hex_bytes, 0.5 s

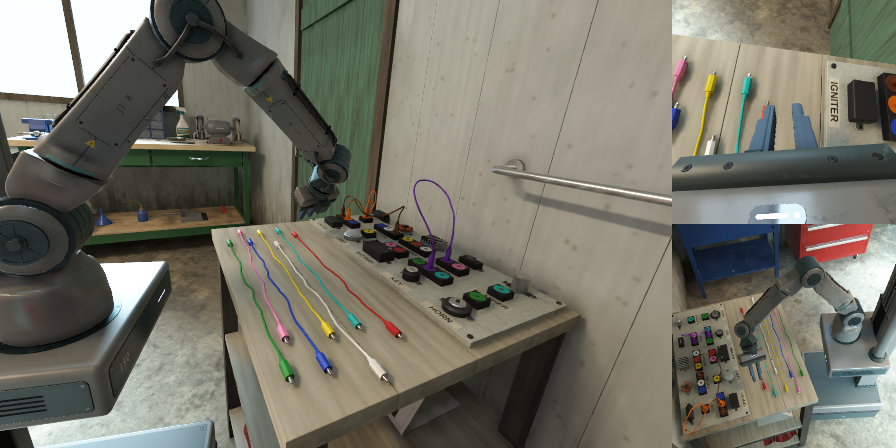R -71 244 817, -33 72 61, 80 -14 59, 18. Base. Camera 318, 2 31 95, 100 -7 0

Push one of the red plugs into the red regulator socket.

73A6D080E7BA943A62D6C800800800
